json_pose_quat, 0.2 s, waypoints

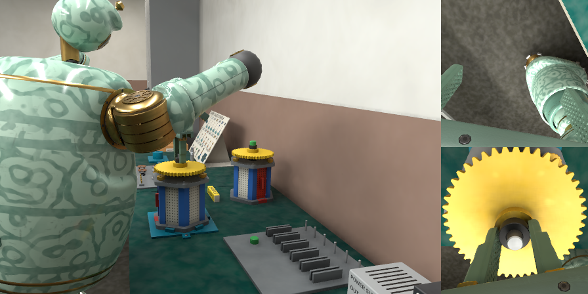R 449 -21 223, 0 -1 -100, -46 -89 1, 31. L 381 399 323, 0 1 -100, 0 -100 -1, 110. Base. Camera -399 -734 487, 82 54 -20, 55 -83 1
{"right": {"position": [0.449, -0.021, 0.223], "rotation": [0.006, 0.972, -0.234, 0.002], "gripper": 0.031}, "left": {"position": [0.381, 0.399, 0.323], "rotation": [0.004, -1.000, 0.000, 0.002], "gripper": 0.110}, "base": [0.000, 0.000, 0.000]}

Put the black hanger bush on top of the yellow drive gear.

{"right": {"position": [0.450, -0.021, 0.222], "rotation": [0.007, 0.972, -0.235, 0.001], "gripper": 0.043}, "left": {"position": [0.382, 0.399, 0.322]}}
